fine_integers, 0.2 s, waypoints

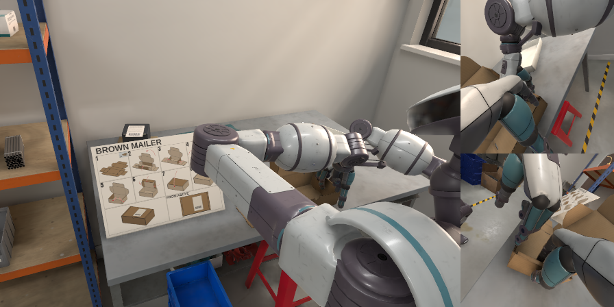R 702 -265 50, 0 0 -100, 6 100 0, 1, tips 21 44 153, 23 77 155, 9 54 86. L 592 -223 99, -8 5 -100, -85 52 9, 71, tips 21 14 152, 26 -100 159, 8 -54 93. Base. Camera -126 542 800, 79 -35 -51, -38 -92 6
70209,-26457,4988,-899,-31398,-34,107,2130,4404,15300,2347,7696,15495,908,5406,8643,59242,-22257,9904,15075,-27033,-1198,7054,2124,1365,15179,2562,-10019,15876,826,-5438,9343,0,0,0

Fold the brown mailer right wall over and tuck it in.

70197,-26477,4896,-903,-31396,-27,0,2100,4556,15254,2357,7542,15472,908,5406,8884,59223,-22315,10010,14997,-26950,-1483,8079,2117,1356,15181,2262,-12419,15476,825,-5436,9331,24,-9,-1
